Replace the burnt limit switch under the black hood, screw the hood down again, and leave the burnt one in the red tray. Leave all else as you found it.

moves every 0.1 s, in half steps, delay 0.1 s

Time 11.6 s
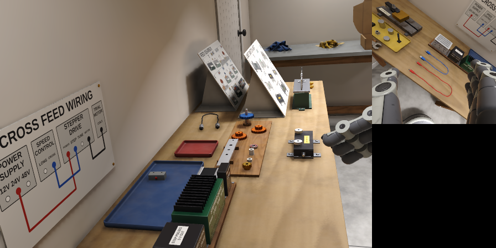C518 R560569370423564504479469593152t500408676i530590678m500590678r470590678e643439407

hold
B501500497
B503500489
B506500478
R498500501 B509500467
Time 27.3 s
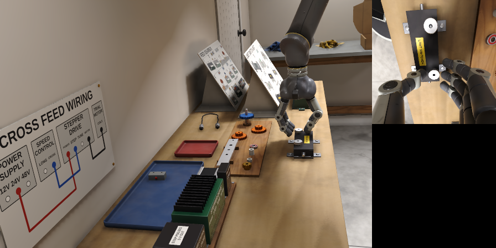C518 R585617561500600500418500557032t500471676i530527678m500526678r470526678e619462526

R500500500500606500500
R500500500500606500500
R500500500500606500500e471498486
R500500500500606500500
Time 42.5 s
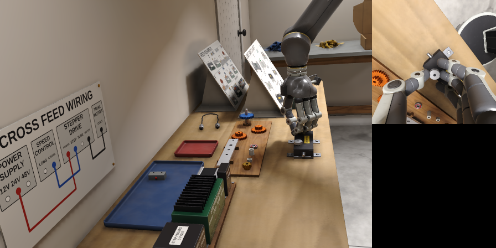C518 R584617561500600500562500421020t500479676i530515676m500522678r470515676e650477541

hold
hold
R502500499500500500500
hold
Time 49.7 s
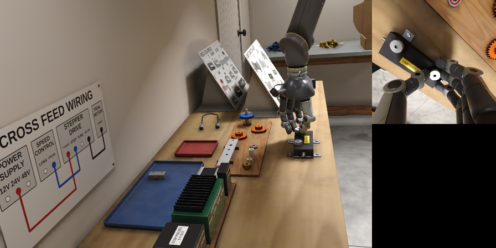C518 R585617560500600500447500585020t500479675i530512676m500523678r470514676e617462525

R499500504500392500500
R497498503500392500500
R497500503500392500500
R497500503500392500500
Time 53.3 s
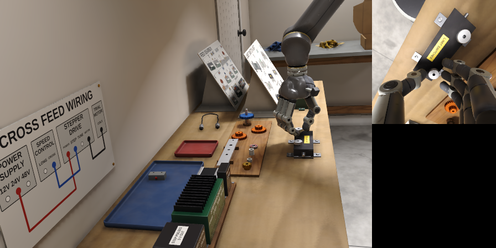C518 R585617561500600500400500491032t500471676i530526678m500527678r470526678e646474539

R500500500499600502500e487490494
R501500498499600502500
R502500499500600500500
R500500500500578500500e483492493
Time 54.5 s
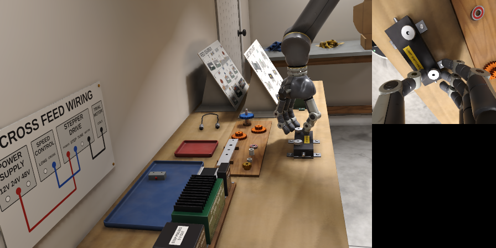C518 R585617561500600500433500574026t500474676i530523678m500523678r470523678e641470537

R500500500500490500500t500505500i500496500m500495500r500496500
R500500500500484500500t500499500i500496500r500496500
R500500500500476500500t500499500m500499500
R500500500500460500500t500504499i500501500m500497499r500500499
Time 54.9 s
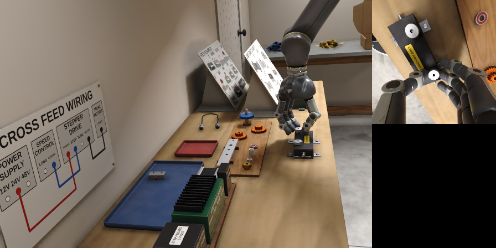C518 R584617561500600500424500565023t500475676i530519678m500521679r470519678e642471537

R502500501500442500500t500510497i500499499m500496498r500499499
R502500501500424500500t500514496i500497499m500494498r500497499e521514508
R500500500500410500500t500511496m500493497
R498500499500404500500i500497499m500491497r500497499
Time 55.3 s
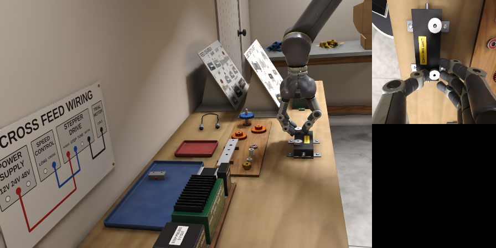C518 R585617561500600500401500514020t500479675i530517677m500523679r470517677e646473539

R498500499500402500500t500509497m500489497r500498500e518514509
R498498501500402500500i500498500
R498498499500404500500r500499500
R498498499500404500500i500499500m500488496e515514506
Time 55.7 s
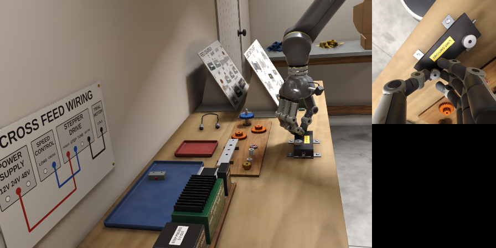C518 R585617561500600500418500443020t500480675i530515676m500523679r470515676e649475540

R498498499500404500500
R498498499500402500500
R499500498500404500500e513510506
R501500498500404500500
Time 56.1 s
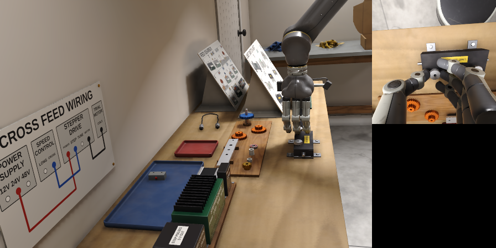C518 R584616561500600500478500402020t500480675i530515676m500523679r470515676e652478541

R501498498500404500500
R500498500500404500500e512510503
R500498500500404500500
R500498500500408500500
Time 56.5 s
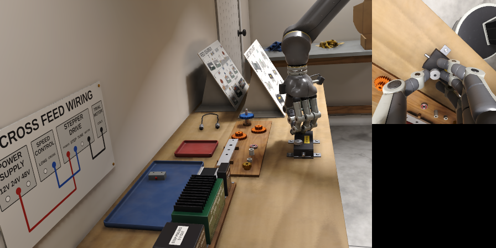C518 R585616561500600500550500413020t500480675i530515676m500523679r470515676e654480542

R500500500500440500500
hold
R500500500500498500500
hold
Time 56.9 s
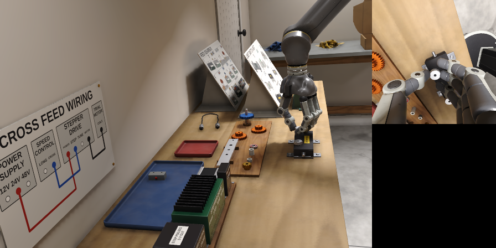C518 R584616561500600500571500430020t500480675i530515676m500523679r470515676e655480542

hold
R500492500e506500500
R502484501
R504474501500502500500
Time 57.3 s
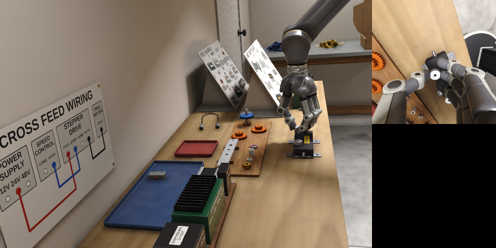C518 R585614561500600500571500429020t500480675i530515676m500523679r470515676e656479542

R503466505500510500500m500487496r500499500
R507474512500534500500
R514488518500560500500
R516496523500576500500e507496496
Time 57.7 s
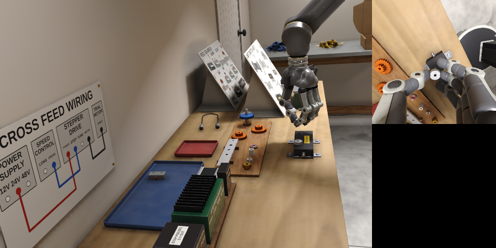C518 R586609563500600500551500414020t500480675i530515676m500523679r470514676e657475539

R518498526500582500500e507500498
R518500526500582500500e502498499
R519500528500584500500e501496498
R519500528500584500500e499496498
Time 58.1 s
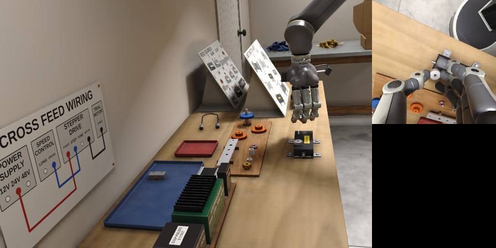C518 R590609569500600500489500401020t500480675i530515676m500523679r470514676e658475539

R520500526500584500500e499496496
R518498526500584500500e497496497
R518500526500582500500e497494497
R519500528500582500500e494494498
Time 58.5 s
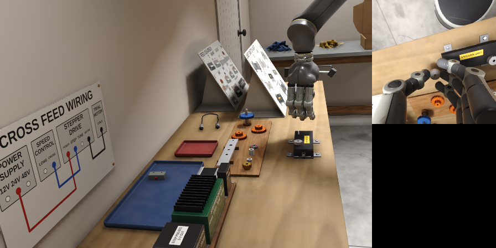C518 R594609575500600500431500427020t500480675i530515676m500523679r470514676e658474538

R520500526500584500500e494496498
R520500526500584500500e494496498
R518500526500584500500e494496498
R516504523500584500500t500508498i500499500m500486495e490498499
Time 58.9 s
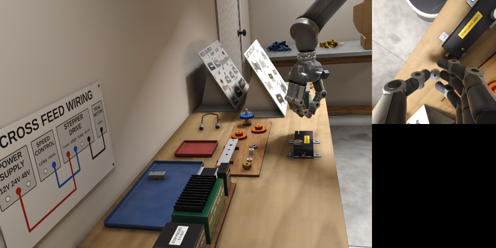C518 R599609581500600500401500484020t500480675i530515676m500523679r470514676e656473538

R515510521500582500500e487500503
R512532516500578500500e484514512
R510554515500570500500e480528521
R506558508500552500500e480530521
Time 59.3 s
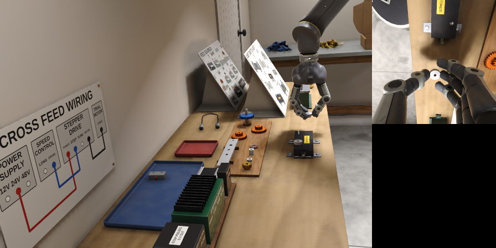C518 R601616585500600499409500542020t500479676i530514676m500523679r470514676e653476540

R501548502502532499500e483524516
R501538498502516499500
R501530498
R500516500
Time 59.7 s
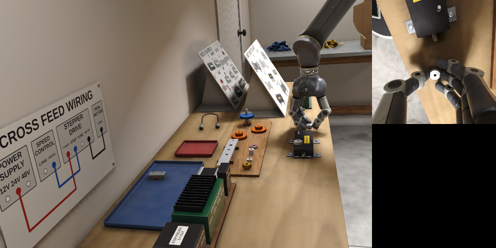C518 R602625586500600500417500556020t500479676i530514676m500523679r470514676e650481543

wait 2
R500502500500500500500t500505498m500493498
Rt500501500m500499500
Rt500499500i500502500m500501500r500502500
Rt500497500i500503500m500503500r500503500
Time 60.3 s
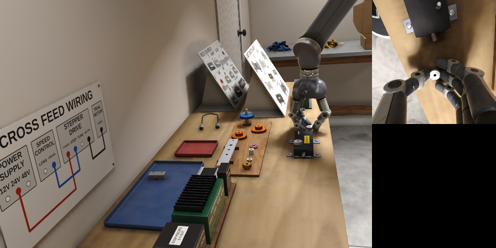C518 R602626586500600500417500556021t500479676i530514676m500523678r470514676e650481543

Rt500496500i500505500m500504500r500505500
Rt500492500i500509501m500507500r500509501
Rt500489500i500511501m500509500r500510501
Rt500489500i500509501m500509500r500509501
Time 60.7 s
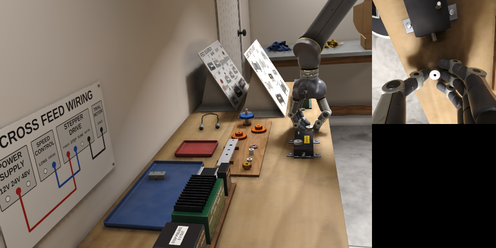C518 R602626586500600500417500556030t500474676i530521677m500527678r470521677e650481543

Rt500491500
Ri500503501
Rt500498500m500501500
Rt500502500i500499500r500499500
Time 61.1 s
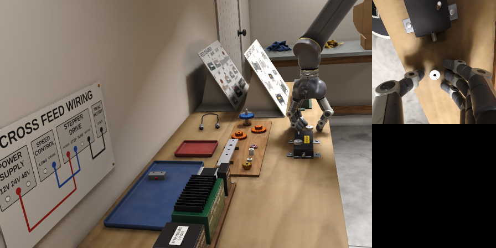C518 R602626586500600500417500556045t500465676i530528678m500533678r470528678e650481543

Rt500508499i500497500m500497500r500497500
Rt500512497i500495499m500494499r500495499
Rt500511497m500494499
R500494500500504500500t500498501i500503500m500498500r500503500
